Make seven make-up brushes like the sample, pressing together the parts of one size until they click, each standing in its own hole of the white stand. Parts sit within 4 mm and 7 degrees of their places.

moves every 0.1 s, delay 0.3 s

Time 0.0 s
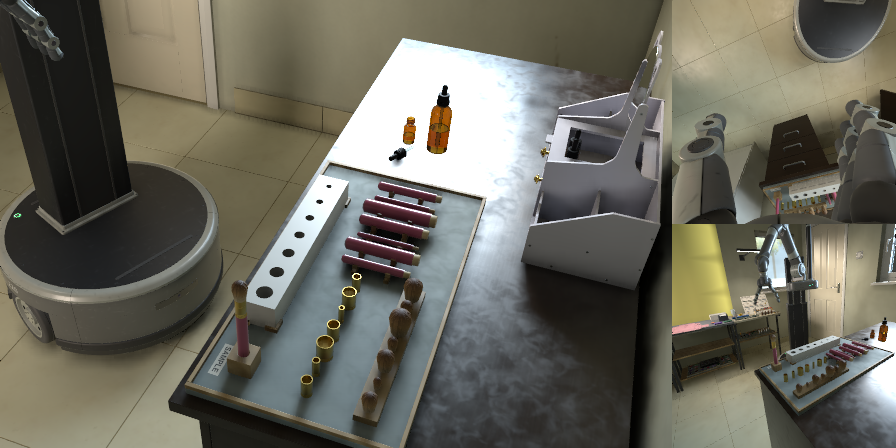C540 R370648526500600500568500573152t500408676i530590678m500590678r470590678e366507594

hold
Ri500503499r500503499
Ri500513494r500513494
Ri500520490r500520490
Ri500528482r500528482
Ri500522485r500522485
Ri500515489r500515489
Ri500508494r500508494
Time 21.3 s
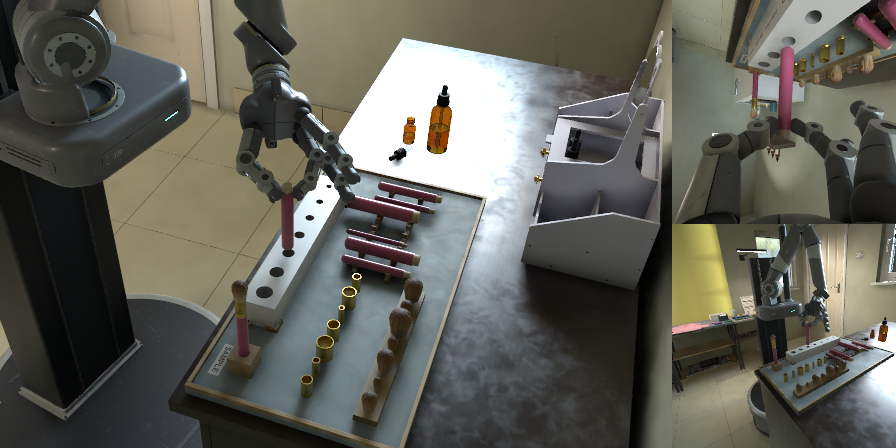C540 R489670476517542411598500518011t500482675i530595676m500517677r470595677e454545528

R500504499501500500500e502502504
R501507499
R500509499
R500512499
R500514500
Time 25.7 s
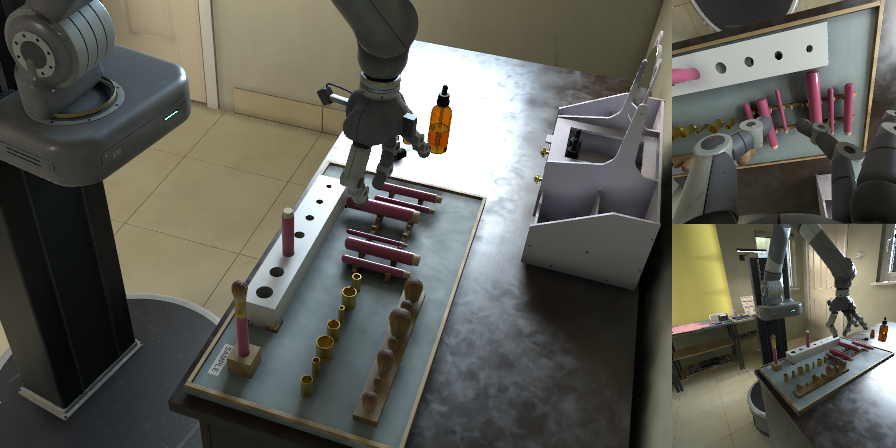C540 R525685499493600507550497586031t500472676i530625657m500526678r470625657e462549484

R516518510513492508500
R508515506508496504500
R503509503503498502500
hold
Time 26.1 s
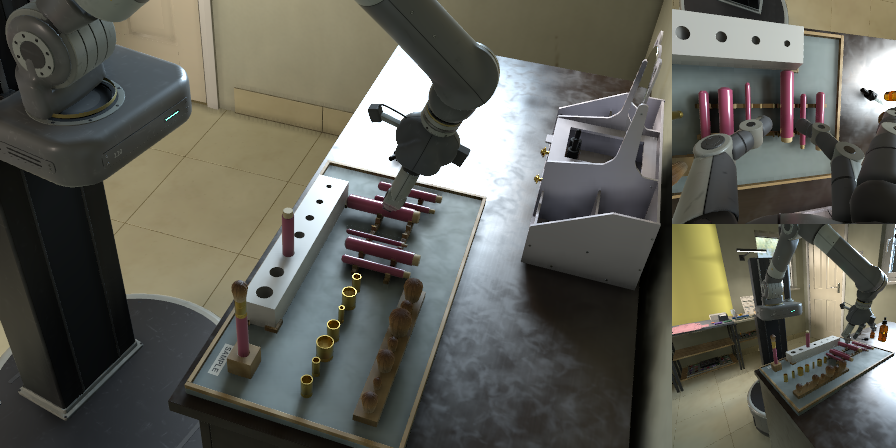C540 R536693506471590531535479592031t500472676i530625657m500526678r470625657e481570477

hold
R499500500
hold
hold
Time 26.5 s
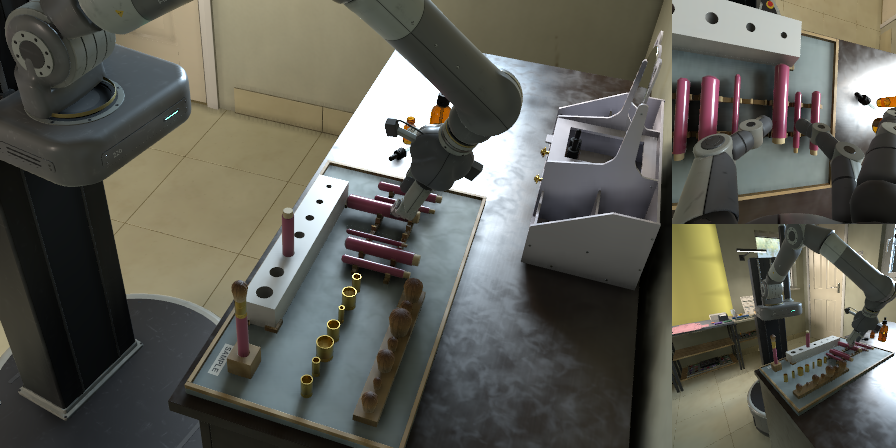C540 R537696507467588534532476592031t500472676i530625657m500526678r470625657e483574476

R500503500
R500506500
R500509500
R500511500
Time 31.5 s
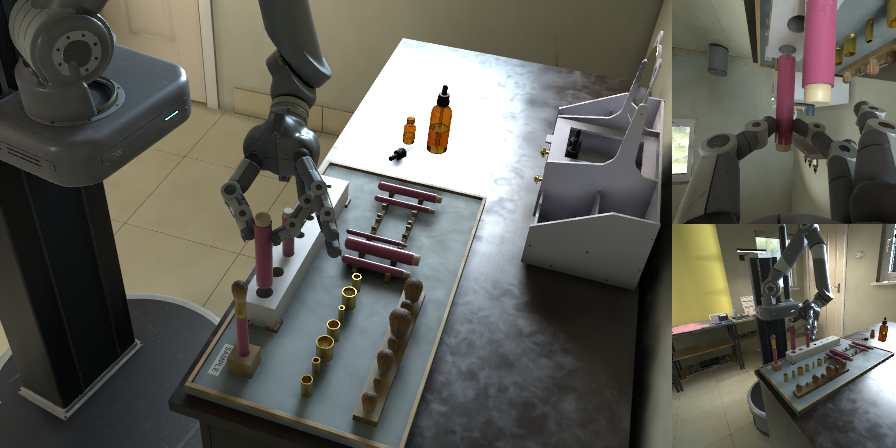C540 R482672454486543411599500484017t500479675i530599675m500520677r470598676e460552536

hold
R500502499
R501504499501501500500
R501506499
R500509499501500500500
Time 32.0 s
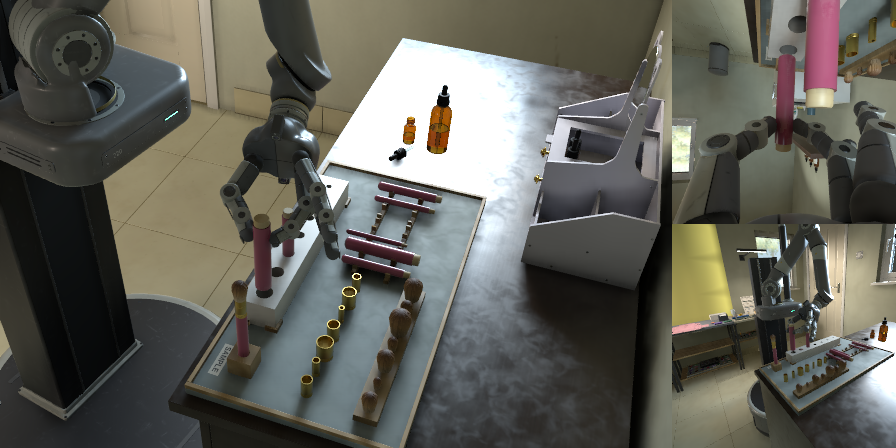C540 R482673454485543411599500484017t500479675i530599675m500520677r470598676e461552537

R500512499
R500513499
R500515500
R500515500
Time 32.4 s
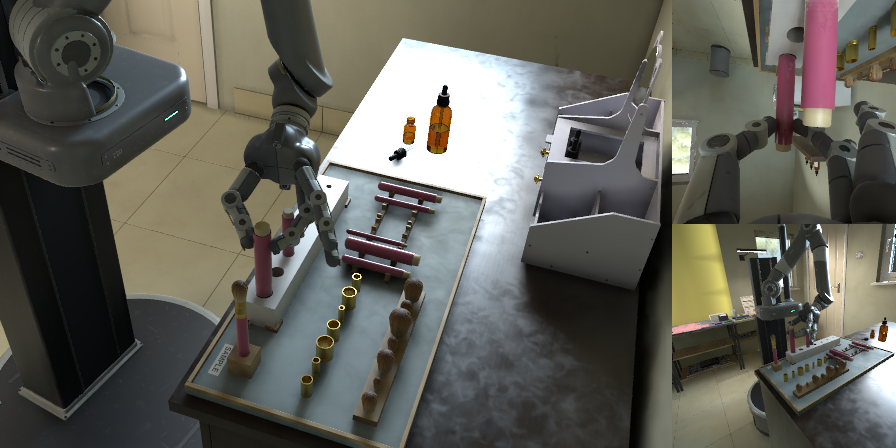C540 R482677454485544411599500483017t500479675i530599675m500520677r470598676e464555537

R500511500
R500507500
R500503500
R500501500
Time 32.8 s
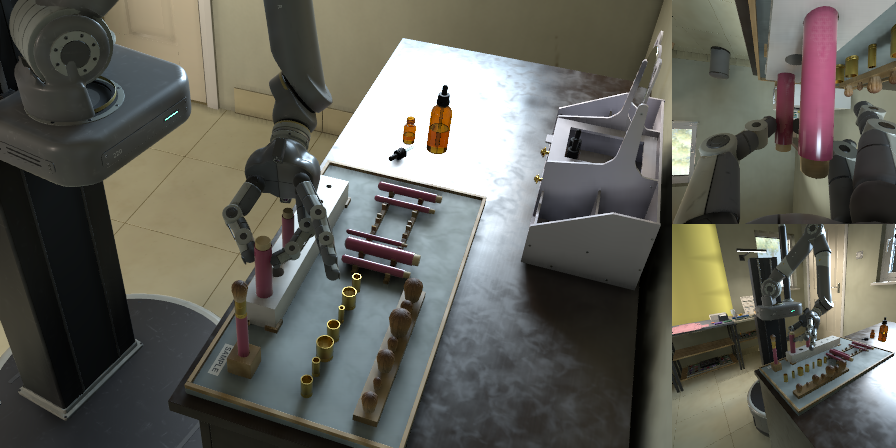C540 R482683454485543411599500483017t500479675i530599675m500520677r470598676e469560539

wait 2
Rt500516494m500474489
Rt500500499m500499500
Rt500498500m500501500
Rt500498500m500502500
Rt500497500m500503500
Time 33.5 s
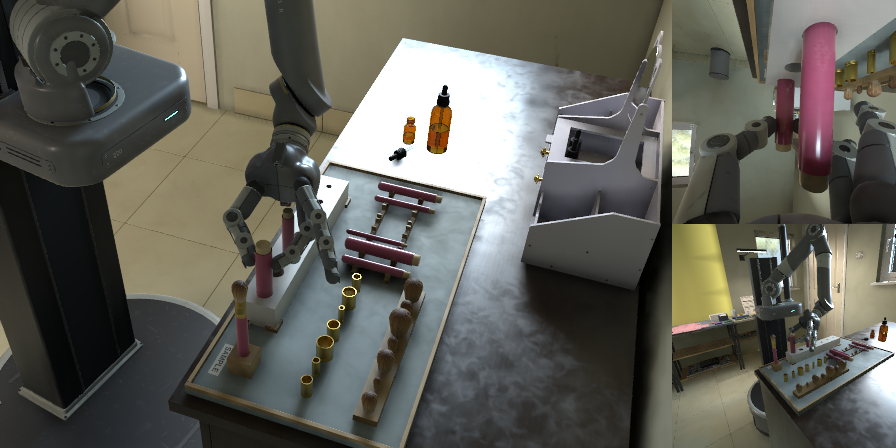C540 R482684454485544411599500483018t500479675i530599675m500520678r470598676e469561540

Rt500493500i500507496m500507500r500508496
Rt500492500i500515491m500507500r500515491
Rt500494500i500520487m500505500r500514491
Ri500517488m500502500r500511492
Ri500509493r500511492
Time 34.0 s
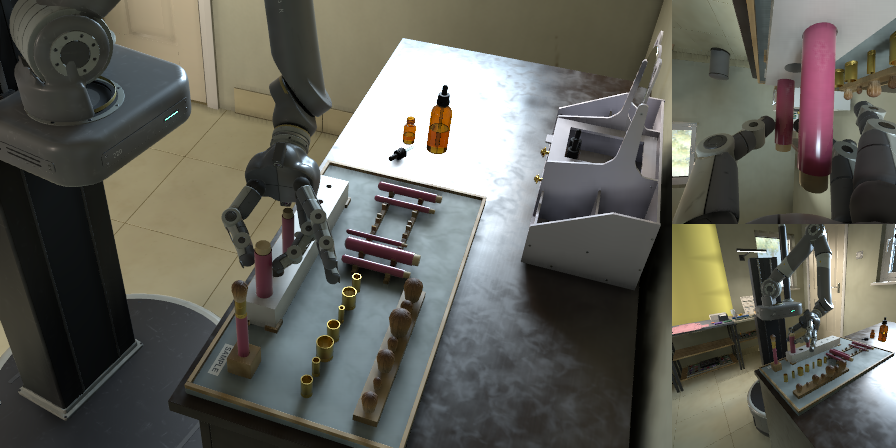C540 R482684454485544411599500483029t500473675i530602673m500526678r470602674e469561540

R501500503502498501500i500506495r500512491
R503499508505496503500i500504496
R507498513510492506500r500505496
R515499516516488509500i500503497
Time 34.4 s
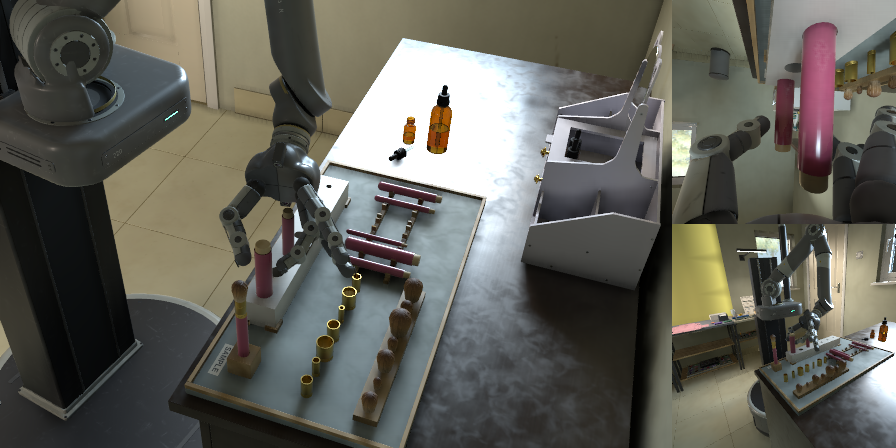C540 R482684454485544411599500483037t500469675i530621661m500529678r470617663e469560539

R524500516521486512500i500505496
R532501514523484513500
R536501511523483513500i500503497
R535501509521484512500
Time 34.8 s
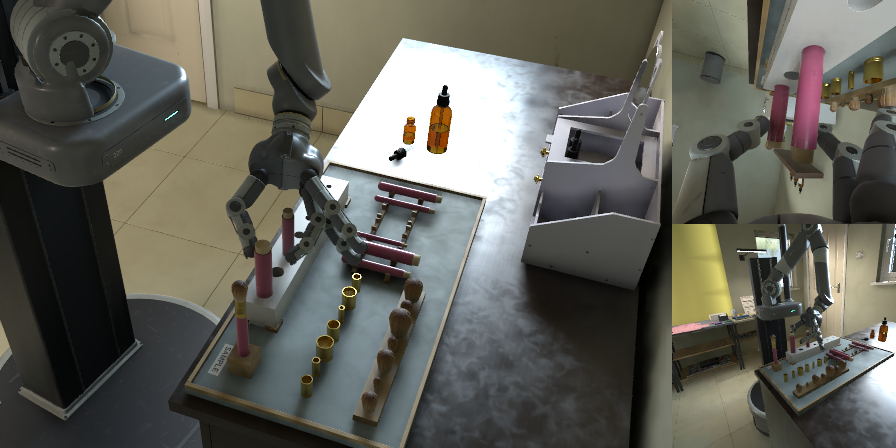C540 R486684459491556417599511496037t500469675i530621661m500529678r470623658e463553534

R534501507520486511500
R534503506520486510500
R534505506520486510500
R533507506519486511500
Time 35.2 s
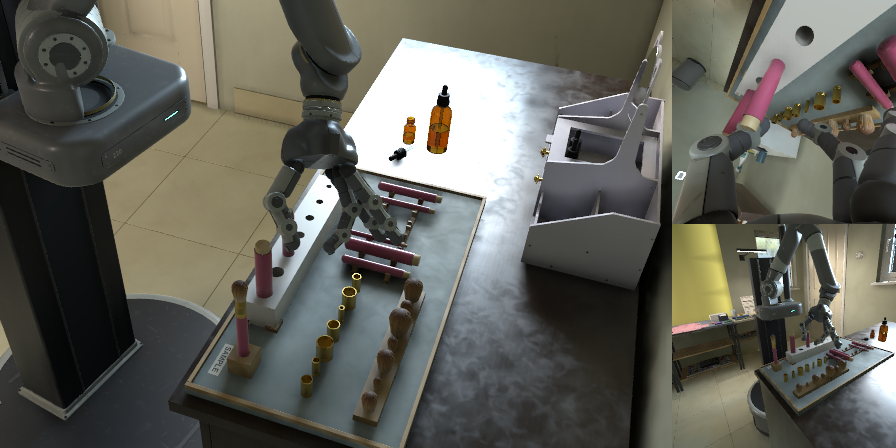C540 R501685465495579438593527527037t500469675i530625657m500529678r470624657e457544518

R533510506520486511500
R534513506521486511500
R537514506522485512500
R538515507522484513500
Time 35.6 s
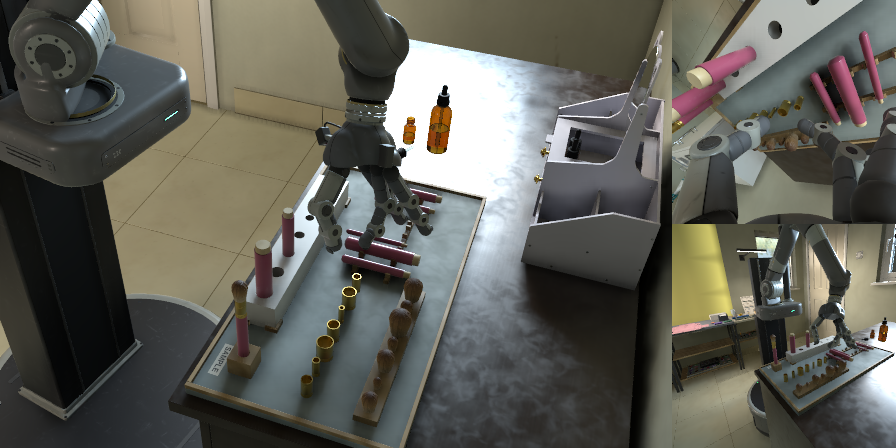C540 R517688469490593465576530557037t500469675i530625657m500529678r470624657e463548500

R537515506522485512500
R534515506521486511500
R531516506519487510500
R529518506517488510500
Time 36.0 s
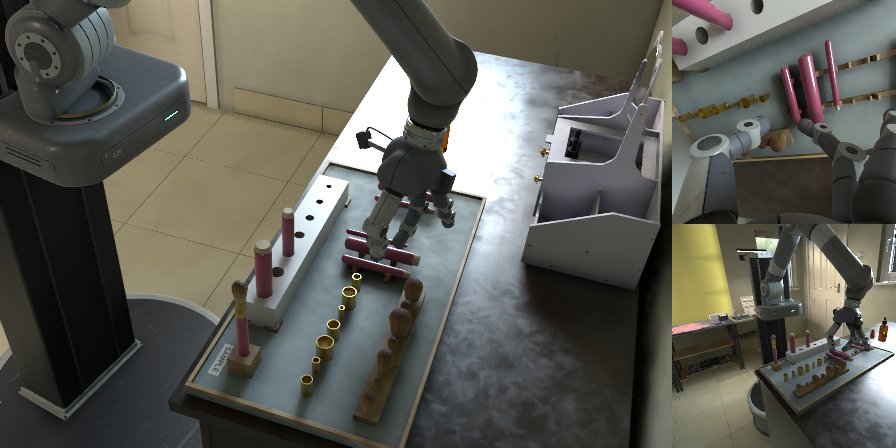C540 R533693473477597492555520581037t500469675i530625657m500529678r470624657e477563484

R520517504512492507500
R510514502506496503500
R503508501502499501500
hold
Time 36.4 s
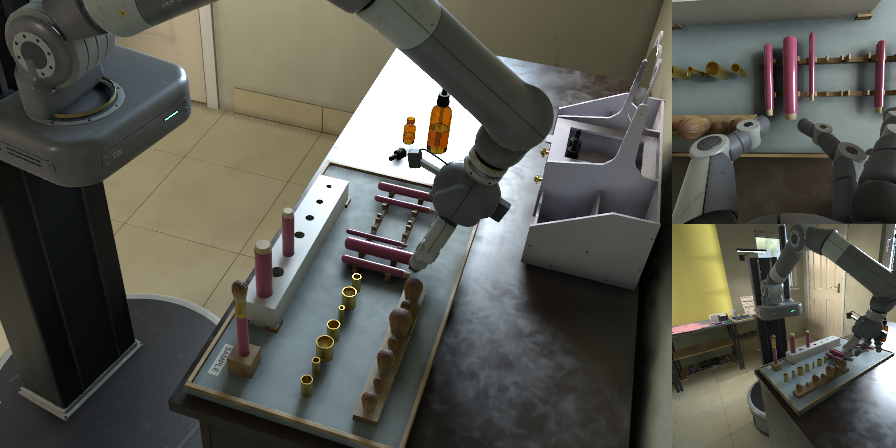C540 R545699475463593510537505593037t500469675i530625657m500529678r470625657e488581477

hold
R499500500
hold
hold
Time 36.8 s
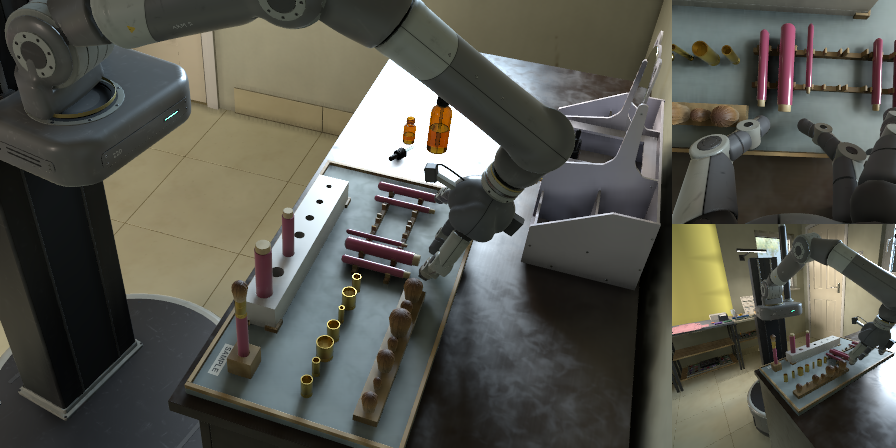C540 R548703476460591514534500594037t500469675i530625657m500529678r470625657e491589476

R499504500
R498507500
R494506501
R491503503
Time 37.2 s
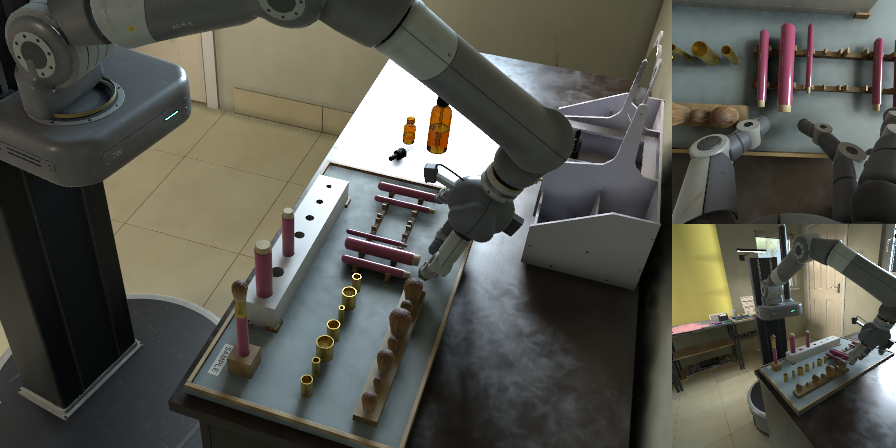C540 R548703476460591514534501594037t500469675i530625657m500529678r470625657e491589476

R488501505
R486500506
R487499504
R490499503
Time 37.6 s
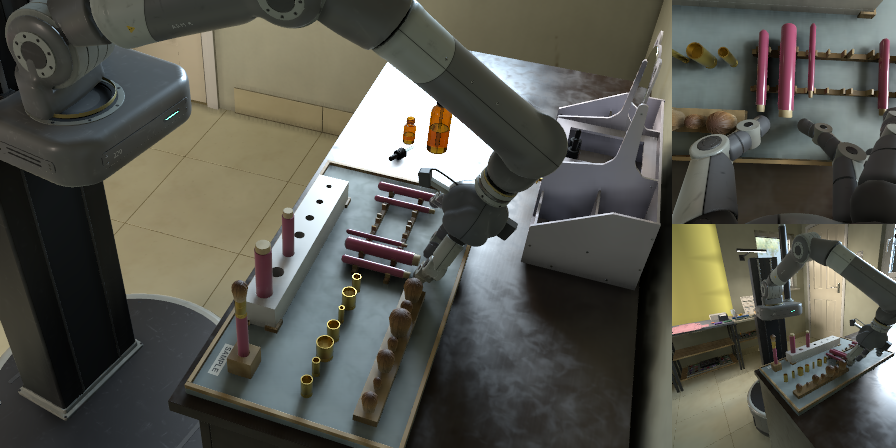C540 R545705477460591514534501594037t500469675i530625657m500529678r470625657e491588475

hold
R500500500
hold
hold
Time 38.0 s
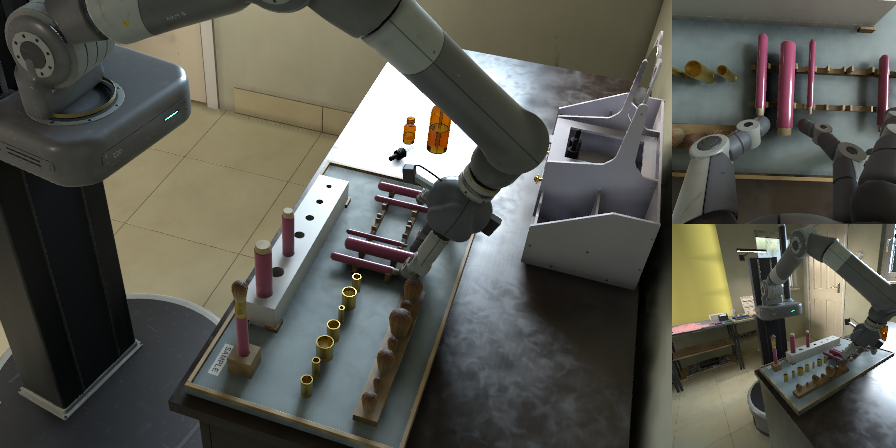C540 R540705479460591514534501594037t500469675i530625657m500529678r470625657e488583475

hold
Rt500504500m500495500
hold
Rm500495500
Rt500504501m500495500
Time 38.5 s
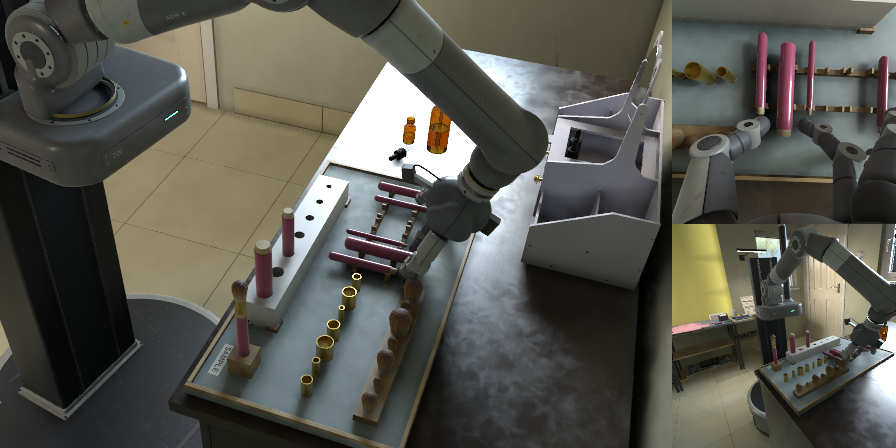C540 R540705479460591514534501594037t500469675i530625657m500529678r470625657e488584475

Rt500504501m500495500
Rt500504500m500495500
R500500500t500505500m500495500
Rt500506500m500495500
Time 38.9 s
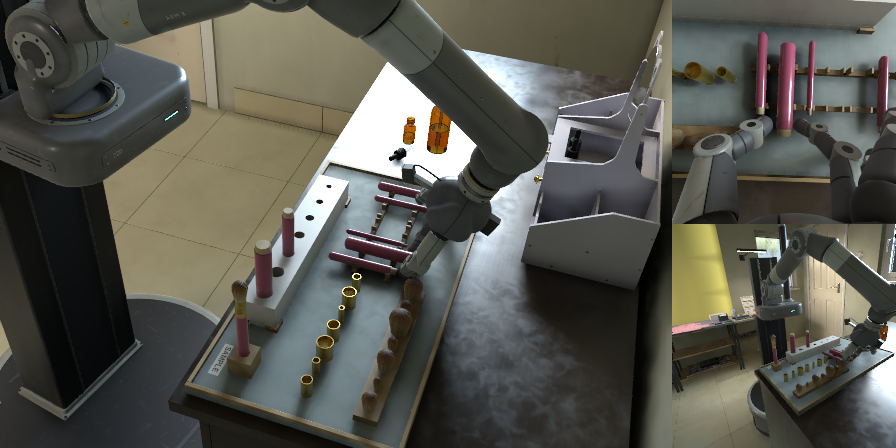C540 R540705479460591514534501594025t500474676i530625657m500522678r470625657e488584475

Rm500499500
Rt500506498i500499501m500490496r500499501
Rt500517492i500494505m500471486r500496503
Rt500528485i500493506m500455473r500493506
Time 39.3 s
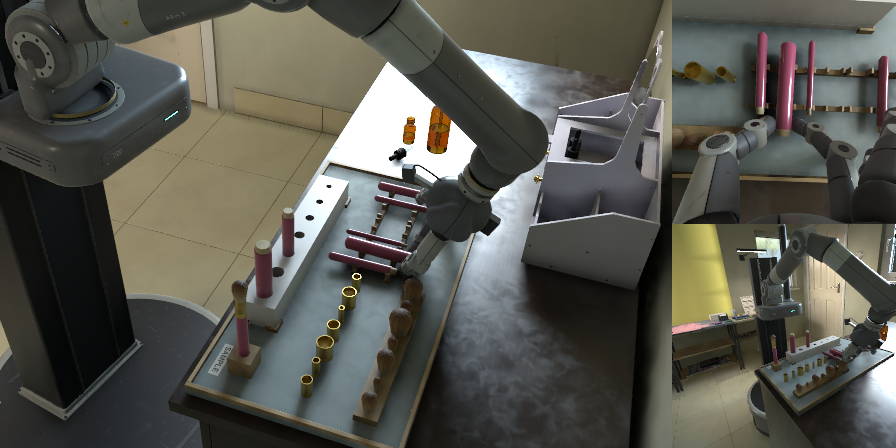C540 R540705479460591514534501594018t500478676i530625657m500520679r470625657e488584475

Rt500531483i500492506m500452470r500493506
Ri500492506r500492506
Rt500530485i500492506m500452470r500492506
Rt500529485i500492505r500492506
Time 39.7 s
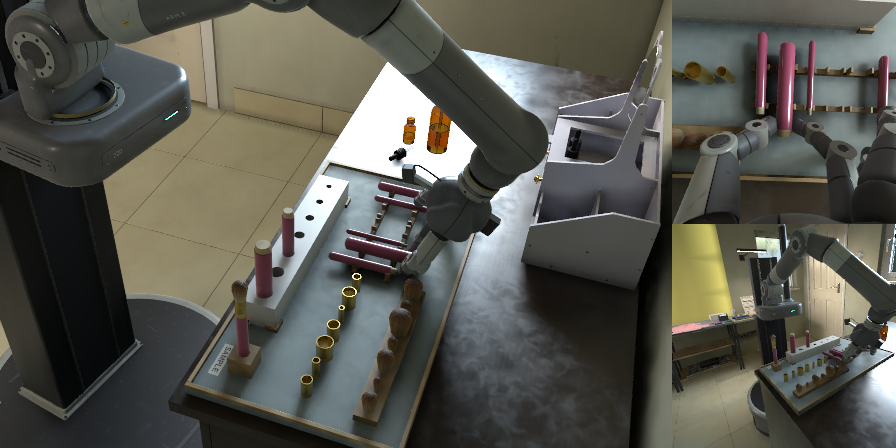C540 R540705479460591514534501594014t500480675i530619661m500518678r470620661e488584475

R500496500i500492505r500492505
R500489500i500492505r500492505
R500486500i500492505
R499487499499501499500i500492505r500494503
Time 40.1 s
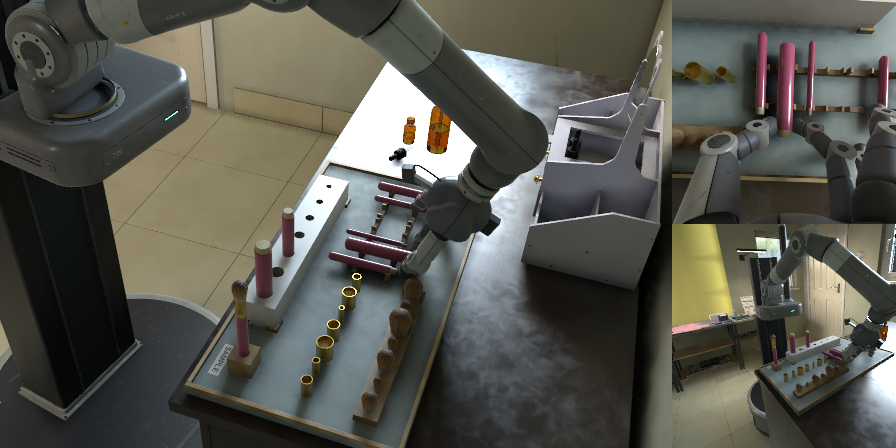C540 R540705479460591514534501594014t500481675i530610668m500518678r470611668e488584475

R495486498496503497500i500492504r500494503
R489481496491507494500
R483477493485510490500i500496502r500495502e469453512
R479476491481513486500e461448516
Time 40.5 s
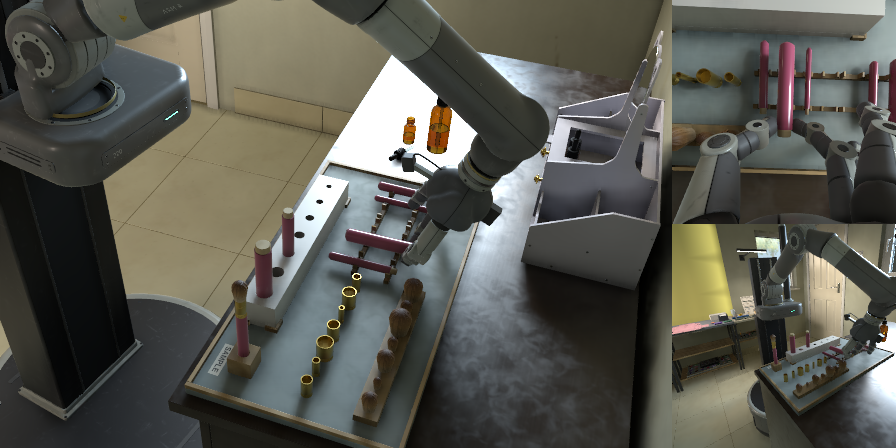C540 R540700478462591513535502594014t500481675i530601674m500518678r470603673e487580475

R476476491479515485500i500498501r500496502e459449525
R476476492478515485500
R477477493478515485500
R478478492479515485500
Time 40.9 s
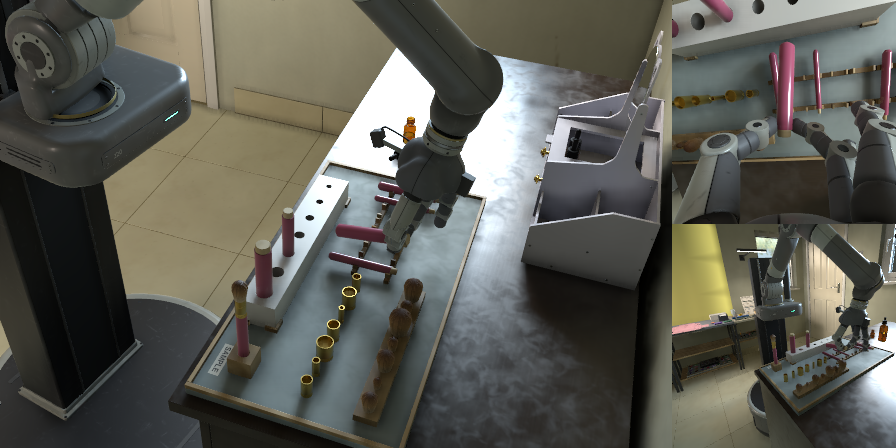C540 R532690475479598495552516584014t500481675i530596676m500518678r470597675e474561481

R480479491479514486500
R481479492479514487500
R481480492479514487500
R478481492478514487500
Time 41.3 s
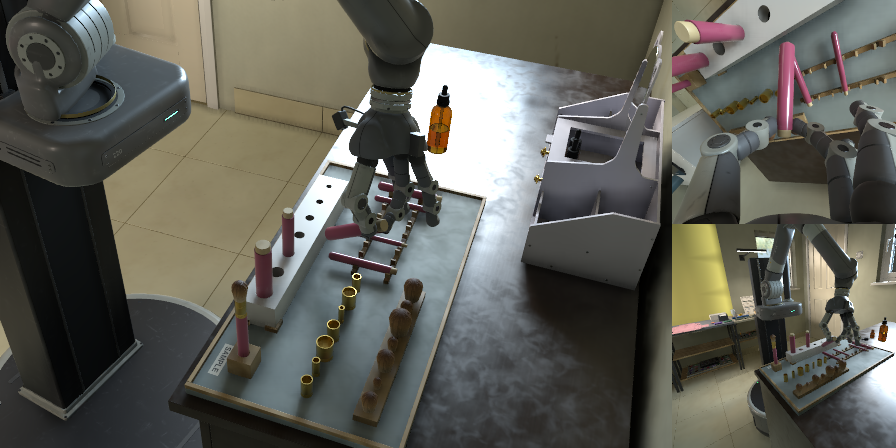C540 R522680470498594466574524562014t500481675i530595676m500518678r470595676e458544496

R474482493478515486500
R467486495477515485500
R457490498476516485500
R453495499477515486500
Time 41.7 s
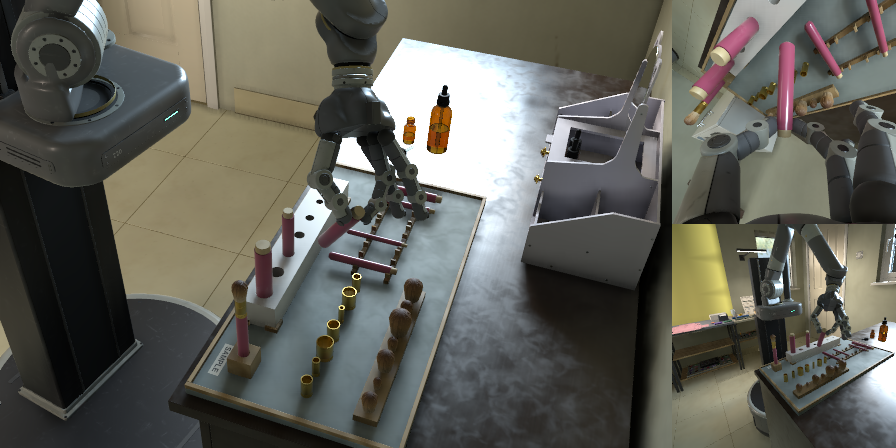C540 R511670466506576436592521533014t500481675i530595676m500518678r470595676e448539511

R455499500480513487500
R464503500484510490500
R479505500490507494500
R491505500495504498500
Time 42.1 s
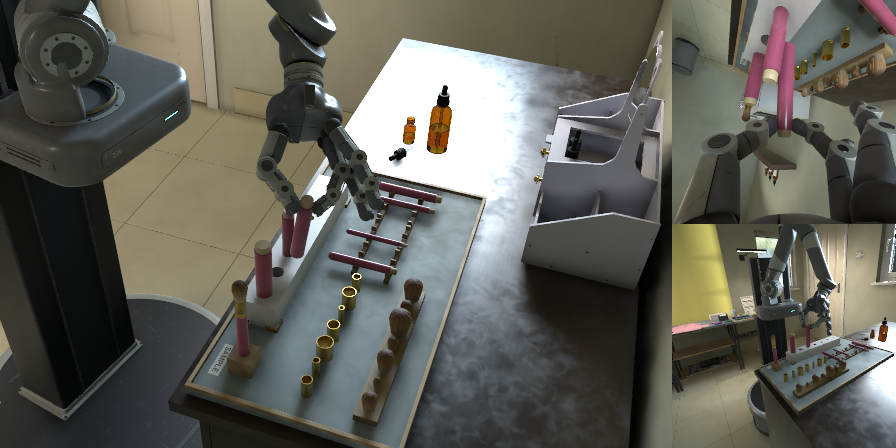C540 R491667465504551414600505507014t500481675i530595676m500518678r470595676e450541522

R497503499
hold
R500500500
hold
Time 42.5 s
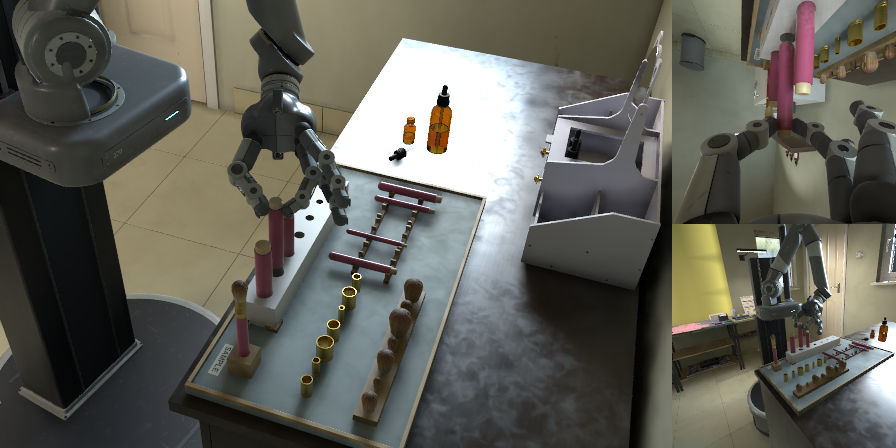C540 R485669465501543410600500501014t500481675i530595676m500518678r470595676e455545527

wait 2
R500502499
R500504499499500499500
R500506499
R500509499
